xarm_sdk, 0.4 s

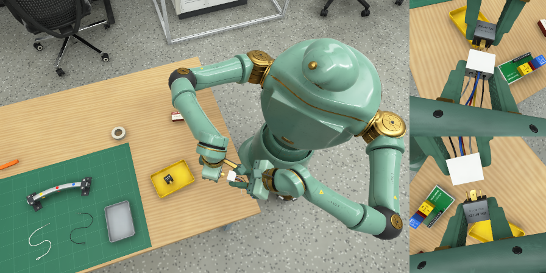R 536 -148 185, -2 9 -100, 96 29 1, 27. L 518 -87 183, 22 -74 -64, -96 -28 -1, 31. Camera 784 -22 1035, -36 -25 -90, -56 83 -1
right.set_servo_cartesian([536.3, -148.5, 184.9, 179.5, -5.1, 106.7])
right.set_gripper_position(210)
left.set_servo_cartesian([518.2, -86.9, 182.6, -179.0, -50.4, -74.6])
left.set_gripper_position(242)

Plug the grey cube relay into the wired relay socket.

right.set_servo_cartesian([535.1, -143.8, 185.3, 179.6, -4.9, 106.5])
right.set_gripper_position(133)
left.set_servo_cartesian([518.3, -87.0, 182.6, -179.1, -50.4, -74.6])
left.set_gripper_position(165)
